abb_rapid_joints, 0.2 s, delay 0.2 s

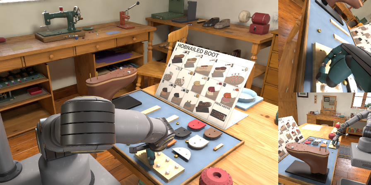R joints 106 54 78 140 -32 28 -62, 336 -42 18, 0 0 -100, 57 82 0, 3, tips 15 27 90, 16 49 91, 5 36 57. Torso joints 501. Base. Camera -140 -553 609, 58 69 -43, 76 -64 -1
MoveAbsJ [106.1,53.6,77.8,140.0,-32.4,28.4,-61.6], vmax, fine, tool0;
g_MoveTo 2.6;
Set_thumb [14.8,27.3,89.7];
Set_index [15.9,48.5,90.5];
Set_middle [5.2,36.5,56.6];
Set_torso [501.0];
Set_base [0.0,0.0,0.0];

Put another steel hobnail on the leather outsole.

MoveAbsJ [108.4,50.5,88.6,140.1,-27.3,32.2,-57.1], vmax, fine, tool0;
g_MoveTo 0.0;
Set_thumb [14.9,31.2,88.9];
Set_index [15.7,44.4,90.2];
Set_middle [5.2,37.5,53.8];
Set_base [0.1,0.0,0.0];
